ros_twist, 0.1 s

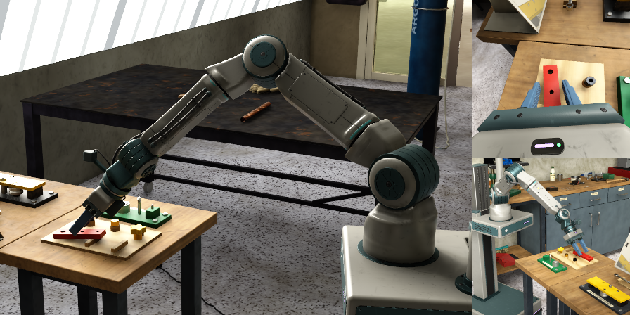R 766 -109 42, 64 -6 -76, -12 -99 -2, 45. Camera 248 1518 734, 9 -95 -30, -99 -10 1

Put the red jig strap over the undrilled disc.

twist: {linear: {x: 0.000, y: 0.000, z: -0.005}, angular: {x: 0.00, y: 0.00, z: 0.00}}
gripper: {position: 0.045}
